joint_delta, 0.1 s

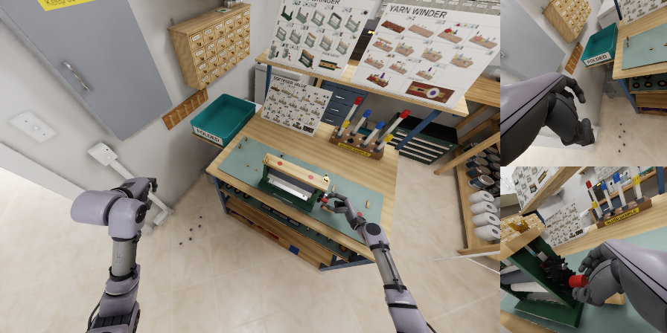R joints 3 31 79 93 -28 8, 557 -372 96, 46 79 -41, 86 -51 0, 31, tips 15 23 124, 23 70 125, 5 70 125, -11 40 60, -27 38 55. L joints 13 21 126 13 -99 17, 487 357 290, 4 3 -100, -99 -14 -4, 17, tips 16 -24 108, 23 -69 110, 5 -44 74, -11 -40 66, -27 -38 60. Torso joints 649. Base. Head 0 55. Camera 232 0 852, 57 0 -82, 0 -100 0

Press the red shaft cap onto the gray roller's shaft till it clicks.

R500500500500500500503t500499500i501502500m500502500r500500504l500500503 L500500500500500500501t500500500i500499500m500500500r500500499l500500500 B500500500
